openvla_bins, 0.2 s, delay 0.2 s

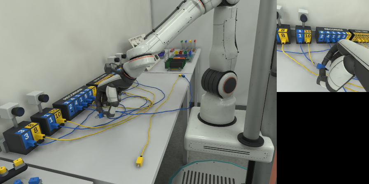R -142 98 804, -20 97 14, -62 -23 75, 1, tips 24 50 154, 26 82 157, 9 64 89, -14 61 79, -31 59 72. Base. Camera 429, -8 -93 -36

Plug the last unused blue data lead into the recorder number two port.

116 125 139 131 154 136 0 128 128 128 128 128 128 128 128 128 128 128 128 128 128 128 128 128 128
